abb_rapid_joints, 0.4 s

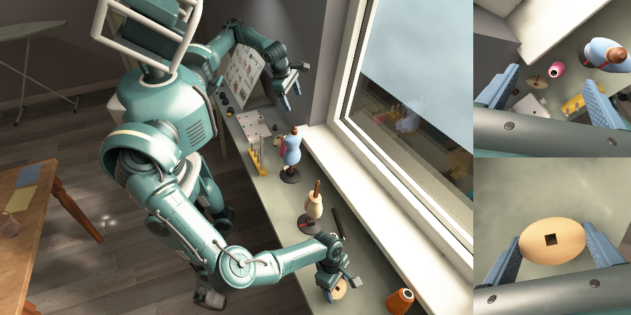R joints 60 31 -90 67 -129 61 80, 562 -243 34, 27 -16 -95, -51 -86 0, 73. L joints 101 82 -95 136 -104 86 30, 375 324 335, 33 10 -94, -36 -90 -22, 80. Torso joints 486. Base. Camera 391 -597 941, -20 68 -71, 98 20 -8
T_ROB_R: MoveAbsJ [59.5,30.9,-90.2,67.3,-129.0,61.3,80.3], vmax, fine, tool0;
T_ROB_R: g_MoveTo 73.1;
T_ROB_L: MoveAbsJ [101.3,81.9,-95.1,135.6,-103.7,86.1,30.3], vmax, fine, tool0;
T_ROB_L: g_MoveTo 79.9;
Set_torso [486.0];
Set_base [0.0,0.0,0.0];

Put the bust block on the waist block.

T_ROB_R: MoveAbsJ [65.0,37.9,-91.8,86.5,-127.4,68.9,82.4], vmax, fine, tool0;
T_ROB_R: g_MoveTo 63.6;
T_ROB_L: MoveAbsJ [101.4,81.9,-95.1,135.6,-103.5,86.2,30.3], vmax, fine, tool0;
Set_base [-0.2,0.0,0.0];
